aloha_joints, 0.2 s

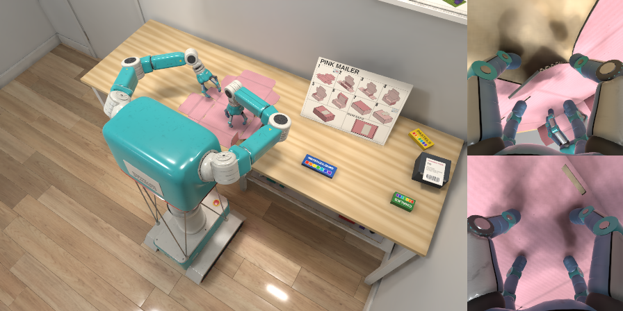R joints 79 27 -71 93 78 -90 -104, 439 -41 15, 0 0 -100, -100 -7 0, 75, tips 0 -44 123, 44 0 123, 0 44 123, -44 0 123. L joints 62 52 -55 90 -85 68 47, 523 165 33, 4 -50 -86, 100 8 0, 75, tips 0 44 123, 44 0 123, 0 -44 123, -44 0 124. Torso joints 323. Base. Camera -380 -684 1322, 41 34 -84, 58 -82 -5
[1.083, 0.901, -0.954, 1.563, -1.483, 1.194, 0.823, 0.60, 0.000, 0.044, 0.123, 0.044, 0.000, 0.123, 0.000, -0.044, 0.123, -0.044, 0.000, 0.124, 1.370, 0.473, -1.233, 1.621, 1.354, -1.570, -1.815, 0.60, 0.000, -0.044, 0.123, 0.044, 0.000, 0.123, 0.000, 0.044, 0.123, -0.044, 0.000, 0.123, 0.323, 0.000, 0.000, 0.000]

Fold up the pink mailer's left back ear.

[1.092, 0.869, -0.959, 1.551, -1.493, 1.180, 0.838, 0.60, 0.000, 0.045, 0.124, 0.045, 0.000, 0.124, 0.000, -0.044, 0.124, -0.044, 0.000, 0.124, 1.354, 0.466, -1.247, 1.608, 1.341, -1.553, -1.824, 0.59, 0.000, -0.044, 0.123, 0.042, 0.000, 0.124, 0.000, 0.043, 0.124, -0.051, 0.000, 0.124, 0.322, 0.000, 0.000, 0.000]
